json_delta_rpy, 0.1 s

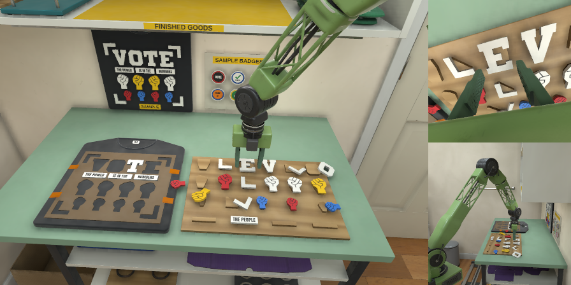R 759 -168 37, 0 0 -100, -86 -50 0, 59. Base. Camera 487 472 648, 42 -67 -61, -84 -54 2

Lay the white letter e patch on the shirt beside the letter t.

{"arm": {"position": {"x": 0.1, "y": 0.0, "z": -3.0}}}
